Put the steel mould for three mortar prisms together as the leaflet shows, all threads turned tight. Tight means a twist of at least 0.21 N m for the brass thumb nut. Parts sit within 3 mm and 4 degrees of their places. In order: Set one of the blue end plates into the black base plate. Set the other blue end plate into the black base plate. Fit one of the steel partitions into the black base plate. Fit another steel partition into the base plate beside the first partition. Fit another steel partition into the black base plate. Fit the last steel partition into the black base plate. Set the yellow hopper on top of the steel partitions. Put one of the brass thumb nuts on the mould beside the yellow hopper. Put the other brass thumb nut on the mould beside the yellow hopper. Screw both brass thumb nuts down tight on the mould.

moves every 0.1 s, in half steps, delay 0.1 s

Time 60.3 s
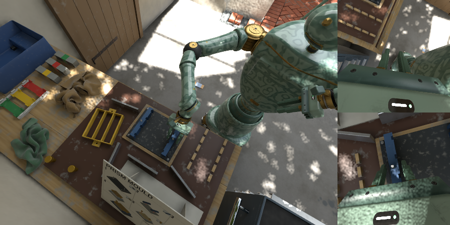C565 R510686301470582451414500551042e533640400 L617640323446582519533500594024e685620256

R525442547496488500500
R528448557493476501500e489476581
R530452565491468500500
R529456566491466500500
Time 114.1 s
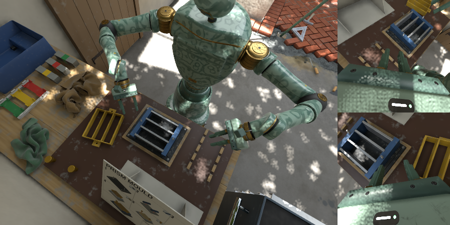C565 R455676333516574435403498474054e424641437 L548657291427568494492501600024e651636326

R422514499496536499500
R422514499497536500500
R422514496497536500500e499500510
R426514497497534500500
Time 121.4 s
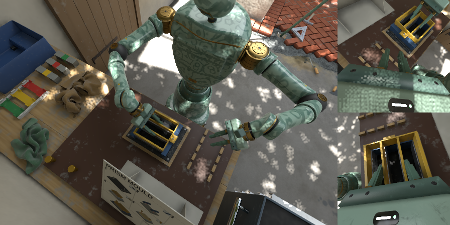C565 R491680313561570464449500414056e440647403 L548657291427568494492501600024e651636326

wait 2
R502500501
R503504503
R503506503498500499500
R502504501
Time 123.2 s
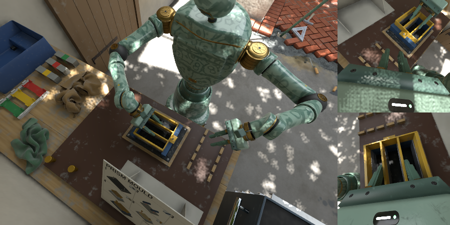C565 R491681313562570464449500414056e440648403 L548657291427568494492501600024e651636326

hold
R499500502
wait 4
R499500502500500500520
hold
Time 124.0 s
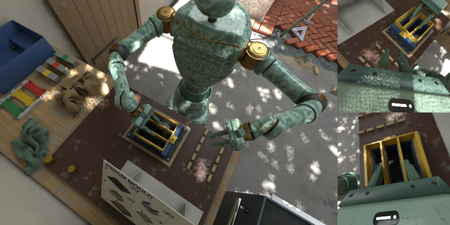C565 R491681313562570464449500414056e440648403 L548657291427568494492501600024e651636326

hold
hold
R496494505
R489486509
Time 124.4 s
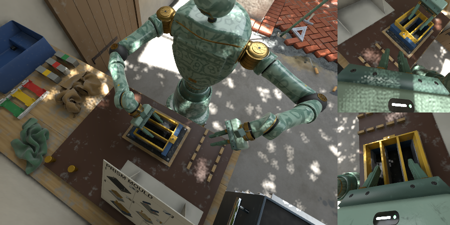C565 R491681313562570464449500414076e440648403 L548657291427568494492501600024e651636326

R477472517
R461460527500504500500
R446456541498512499500
R438458555498520499500
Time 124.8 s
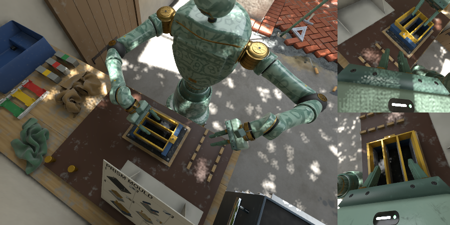C565 R485676316561570463448500415076e436645407 L548657291427568494492501600024e651636326

R433462563498526499500
R431466565498528499500
R430468567500528497500
R429468568501530498500
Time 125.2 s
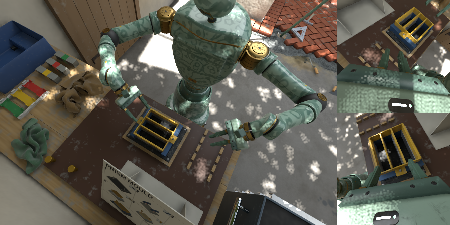C565 R471668329553569451433499426076e427642426 L548657291427568494492501600024e651636326

R430468569500530500500
R429466568498530499500
R431468565500528497500
R438472560501526498500
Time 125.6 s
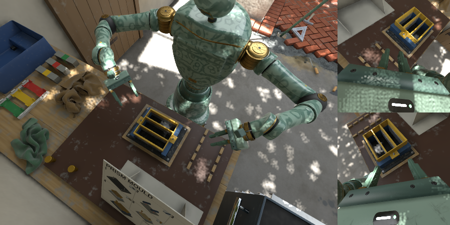C565 R455661344541568439418499443076e423639448 L548657291427568494492501600024e651636326

R450478549500520500500
R466484534500514500500
R482492518500508500500
hold
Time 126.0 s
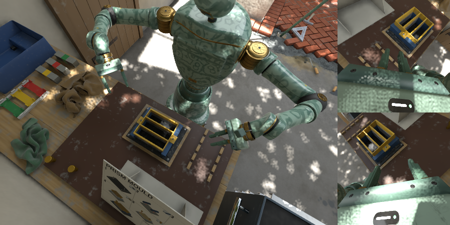C565 R444656355531568433410500457076e423637462 L548657291427568494492501600024e651636326

hold
R500498500
hold
B500498503
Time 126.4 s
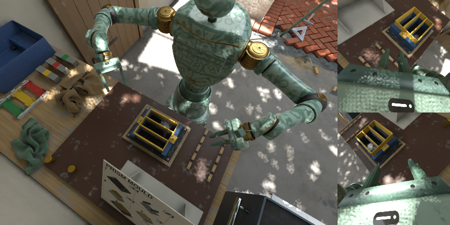C565 R443656355531568433409500458076e423637463 L548657291427568494492501600024e651636326

B501493511
B502486522
B504479533
B505472543
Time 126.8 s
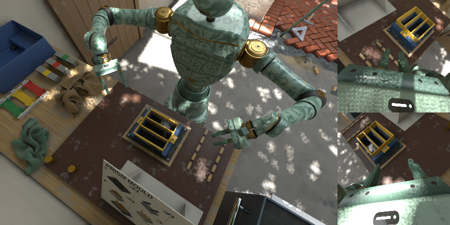C565 R443656351534568435411499454076e420637459 L551657292428568490487501599024e652636330

B506465553
B507460561
B508456567
B509454572
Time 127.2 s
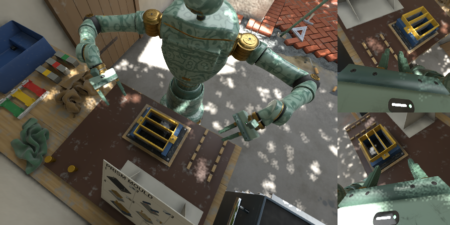C565 R445656337544568441420499439076e405637441 L561657297430568478471501596024e654636350

R500500500 B510452575
B510450578
B510450577
B510452574
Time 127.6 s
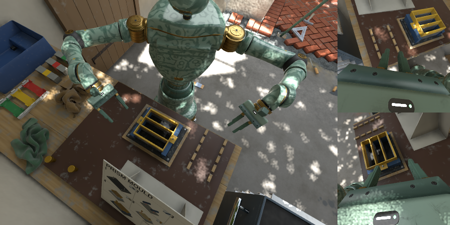C565 R451656318557568453437500423076e388637410 L573657307437568463449501586024e652636379

B509455570
B508458565
B507462559
B506468551
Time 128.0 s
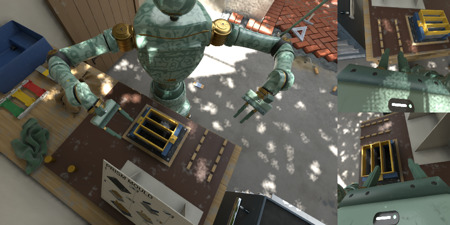C565 R460656303565568466454500411076e379637379 L582657317446568450432501574024e643636405

B505474540
B503480530
B502488519
hold
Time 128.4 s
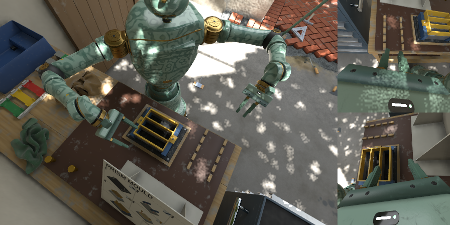C565 R466656295569568474465500406076e377637359 L586657323453568445425501566024e636636419

hold
hold
hold
hold
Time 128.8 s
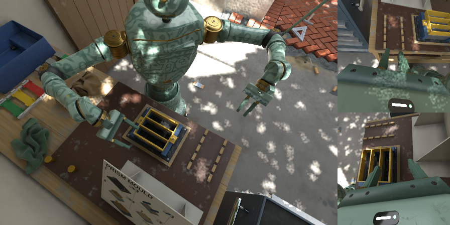C565 R467656295569568474465499406076e377637357 L587657324453568444424501565024e635636421

hold
hold
R500504500e502512498 L500504500e500514494
R500520500e503540492 L500520500e501542492
R502536498e505562488 L500536498e501564490
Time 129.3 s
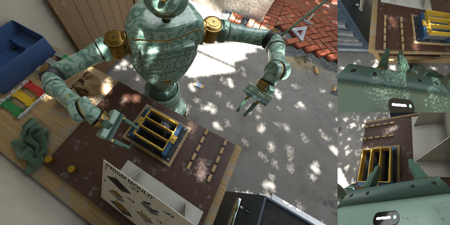C565 R467656295569568474465499406076e378638357 L586657324453568444424501565024e635637420

R502538498e505566488 L502538498e501568488
R500526502500500500500e503554492 L500526502e501556492
Re503534494 Le500538494
R498498504 L498498504
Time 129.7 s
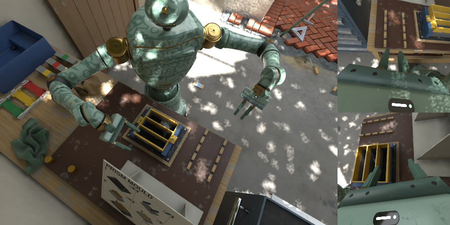C565 R467664295569568474465500406076e378651355 L587665323453569445424501565024e636651418

hold
hold
hold
R488502495502500504472
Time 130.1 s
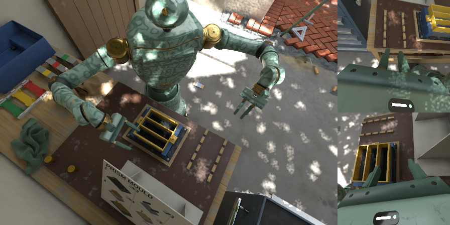C565 R467664295569568474465500406076e378652355 L586665324453568444424501565024e635652418

R469504489503502510500
R444510479507504517500
R419514471510506523500
R405516464512506527500
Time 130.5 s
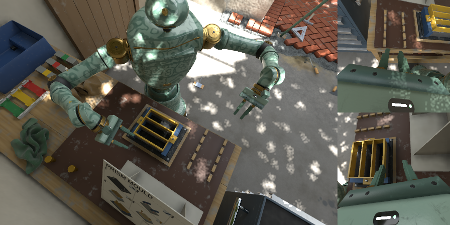C565 R460665292563573475464500407048e378651355 L586665324453568445424501565024e635653418

R396516460515506531500
R392516461515508533500
R392516461515508533500
R390516461515508533500
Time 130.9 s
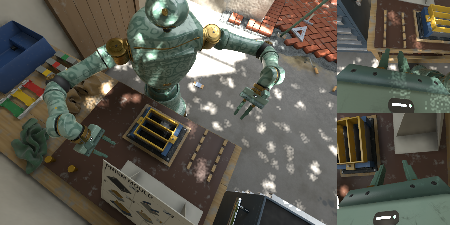C565 R438669284545587481459501409048e379647353 L586665324453568445424501565024e635652418

R390516461515506533500
R390514461515506535500
R393514463513508535500
R399512464513508533500
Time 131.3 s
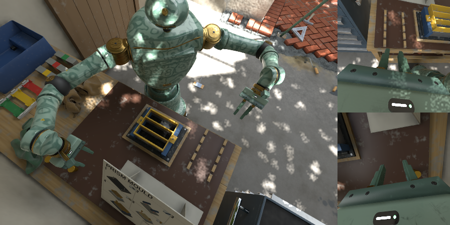C565 R415672275523597490454502411048e384642347 L586665324453569445424501565024e635652418

R407510468512506529500
R432504478508504521500
R457502486503502516500
R479500494
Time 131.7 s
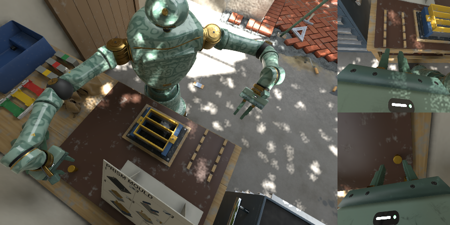C565 R396674269504600499450501414048e392637340 L586665323453569445424501565024e635652418

R494498499500500504500
hold
hold
hold
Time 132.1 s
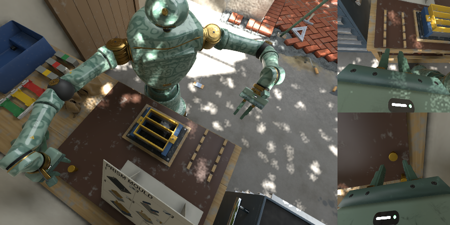C565 R393675268500600500450500414048e394636339 L586665324453569445424501565024e635652418

R500512500
R502526500
R502542500500502498500
R502554500
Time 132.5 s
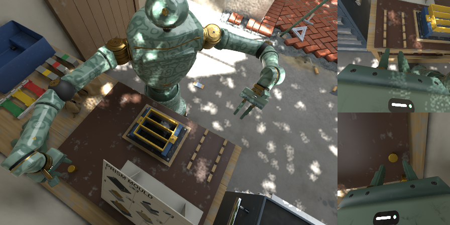C565 R394677268500600499450499414048e393637339 L586665324453569445424501565024e635653418

R502556500
R502552502
R500540502
R498526502
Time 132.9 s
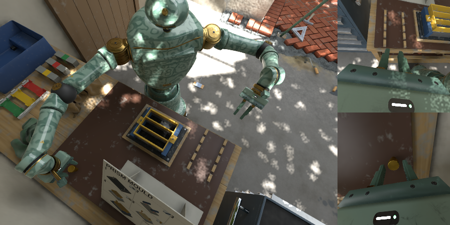C565 R394689267501600500449500414048e392643340 L586665323453569445424501565024e635653418

R498512502
R500502500
hold
hold
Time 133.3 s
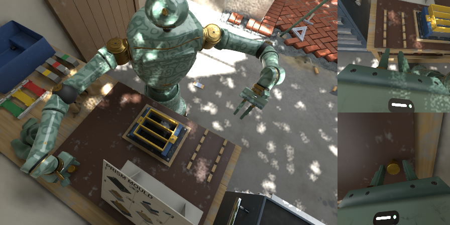C565 R394693267501600500449500414048e392645340 L586665324453569445424501565024e635652418

R500498502500500500460
R500498502500500500460
R498498500500500500469
hold
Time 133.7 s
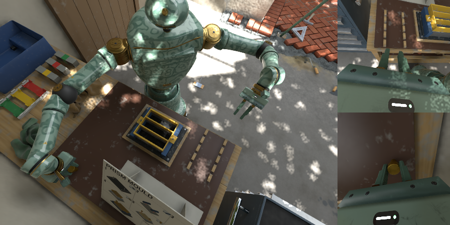C565 R394693267501600500449500414031e392645340 L586665324453569445424501565024e635653418

R500496502
R500486502
R500470502
R506444505
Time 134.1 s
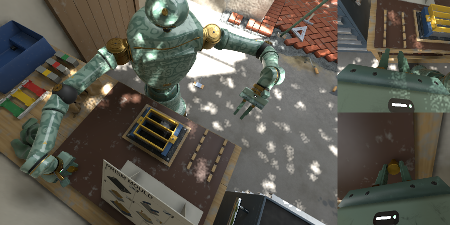C565 R394692267501600500449500414031e392644340 L586665323453569445424501565024e635653418

R515428513
R541440537
R565462561
R576476572
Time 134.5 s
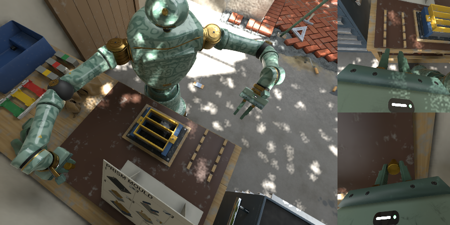C565 R398680271500600499449499414031e389639342 L586665323453568445424501565024e635652418

R582482573
R582486573
R582486573
R584486571
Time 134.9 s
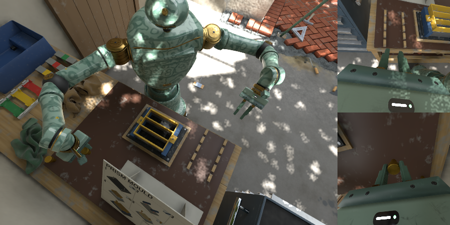C565 R415675286500600499449499414031e382640349 L586665324453569445424501565024e635653418

R586486569
R591486561502500498500
R596486550e529508467
R602486540
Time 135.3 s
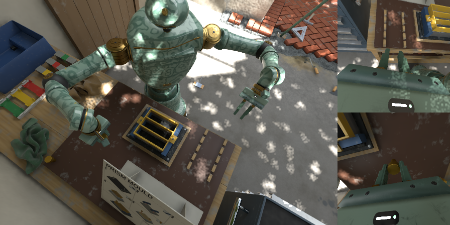C565 R434672301500600499449499414031e383640348 L586665324453569445424501565024e635653418

R605486529
R608484517e566486446
R609484507
R608486497
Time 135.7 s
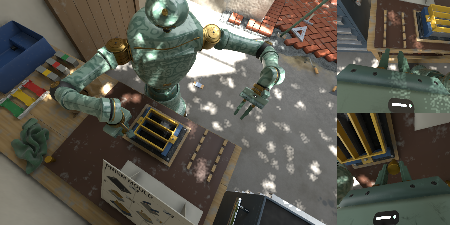C565 R456669307500600500449500414031e395639338 L586665324453569445424501565024e635653418

R607486489e589480455
R607486485e589478462
R607486483498500498500
R607490483
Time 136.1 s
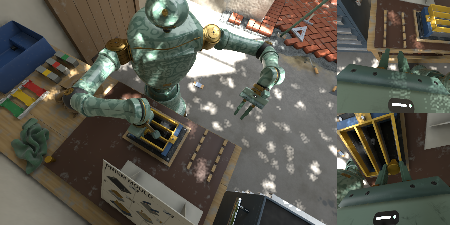C565 R480666306500600500449500414031e414635327 L586665323453569445424501565024e635653418

R605494483
R599500484
R589508485
R559518491
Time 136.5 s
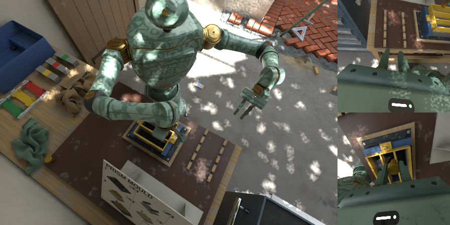C565 R502665302500600500449500414031e436632323 L586665324453569445424501565024e636653418

R530522496
R510514497
hold
hold
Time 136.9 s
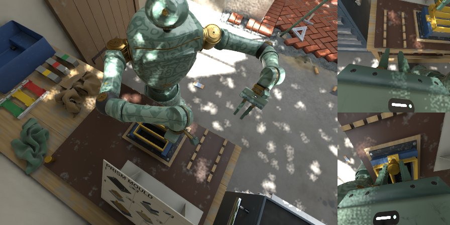C565 R511669301500600500449500414031e444634323 L586665323453569445424501565024e636653418

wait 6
R498498502
hold
hold
hold
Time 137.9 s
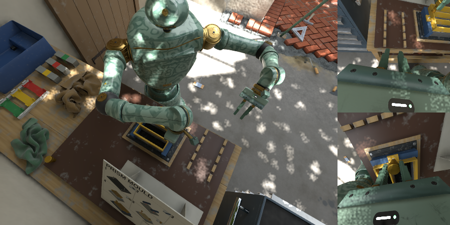C565 R511669301500600500449500414031e444634323 L586665324453569445424501565024e636653418

R496506504
R495512508502500502500
R495518508
R498520504
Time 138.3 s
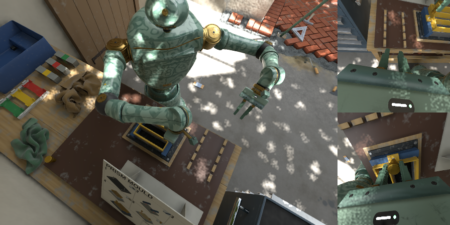C565 R510671302500600500449500414031e443635323 L586665324453569445424501565024e636653418

R498518502
R498516502
R498514502
R498510502
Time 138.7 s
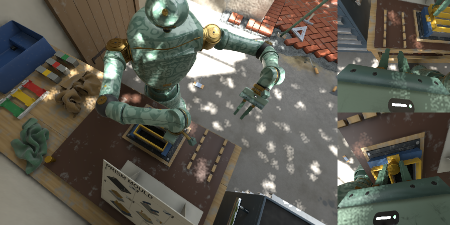C565 R510675302500600501449500414031e443638322 L586665324453569445424501565024e635653418

hold
hold
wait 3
R498502502500526500500
R498502502500554500500
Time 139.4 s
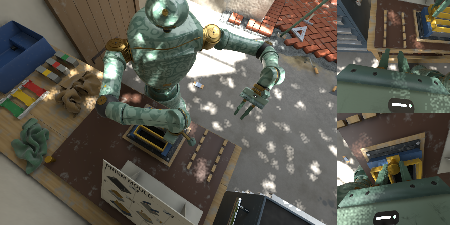C565 R510676302500600500447500415031e442639322 L587665324453569445424501565024e635653418

R498502502500576500500
R498502502500592500500e500502500
R498502502500602500500
R498502502500600502500e502502500
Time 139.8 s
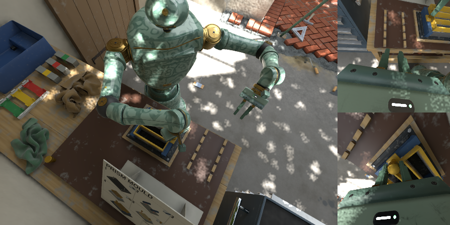C565 R510676302500600500408500461031e443640322 L587665324453568445424501565024e635653418

R498502502500584502500e500496500
R498500502500564500500
R498500502500538502500
R498500502500514502500
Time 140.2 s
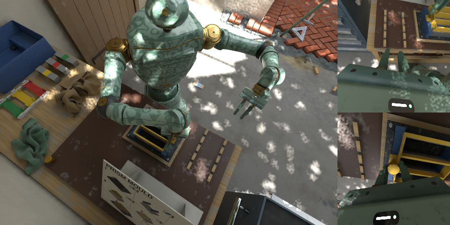C565 R510676302500600500401500516031e443640322 L587665324453569445424501565024e635653418

hold
hold
R498502502500500500517
hold
hold
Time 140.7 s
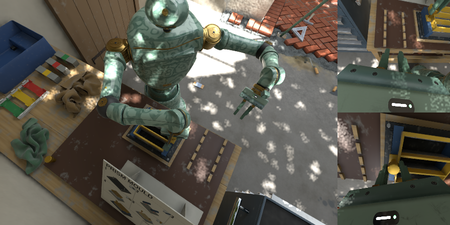C565 R510676302500600500402500519038e443641322 L587665324453568445424501565024e635653418

hold
R500490500
R500478500
R500458500
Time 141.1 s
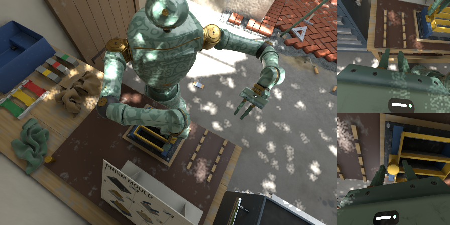C565 R510676302500600500402500519048e443640322 L586665324453569445424501565024e635653418

R500434500
R482428498500494500500
R447442494500488500500
R417462489500486500500
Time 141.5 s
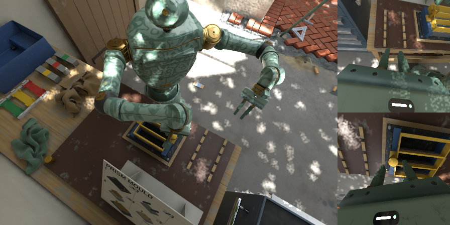C565 R509664302500600500401500517048e443631323 L587665324453568445424501565024e635653418

R400478484500486500500
R396486485500486500500
R396490485500486500500
R396492485500488502500
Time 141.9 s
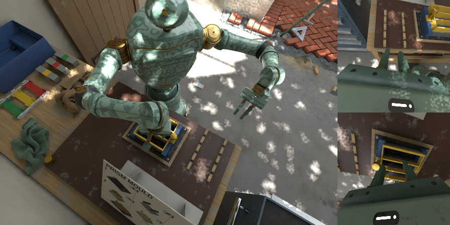C565 R489658298500600500400501506048e425627326 L586665323453568445424501565024e635653418

R396494485502488502500
R396492485500486500500
R396494485500486500500
R394496485500486502500
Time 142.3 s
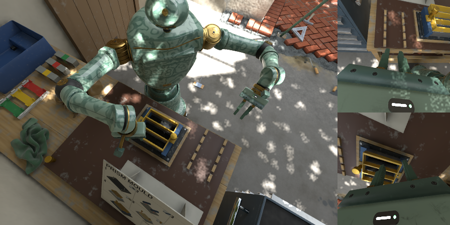C565 R466657295501600500400501496048e408625332 L587665323453568445424501565024e636653418

R396500485500488502500
R396504485500488500500
R396506485500486500500
R396510485500486502500
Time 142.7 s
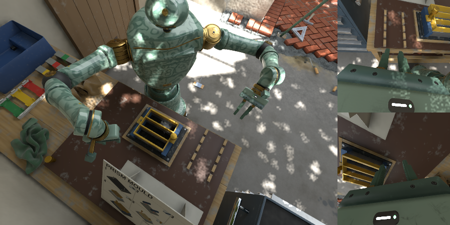C565 R443657291501600500401501486048e394625340 L586665324453568445424501565024e635653418

R398514484500486502500
R398518484498486500500
R399522486498488500500
R399524486500488502500
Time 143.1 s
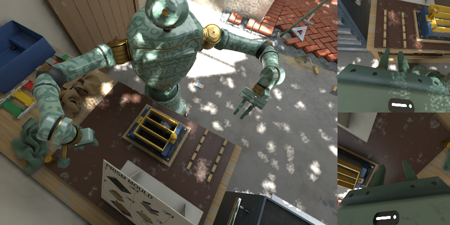C565 R420660287501600500403501475048e386627348 L587665324453568445424501565024e635653418

R400526484500486502500
R402526484500486502500
R399526486500486502500
R399526486498486500500
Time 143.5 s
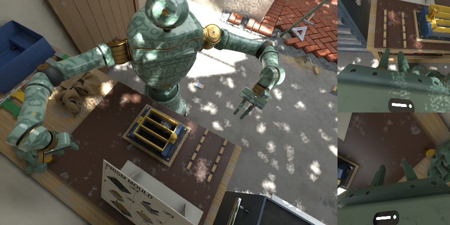C565 R398666284501600500406501466048e381630352 L586665324453568445424501565024e635653418

R400528484498488500500
R404526484500488502500
R410524485500488502500
R429518488498490502500
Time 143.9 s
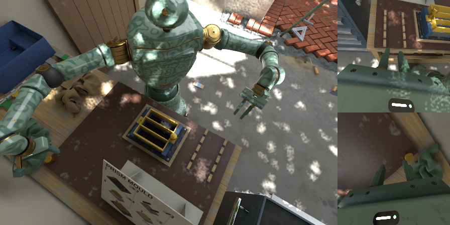C565 R376672280501600500410501456048e382631351 L586665324453568445424501565024e635653418

R451512492498494502500
R474504496498496502500
hold
hold
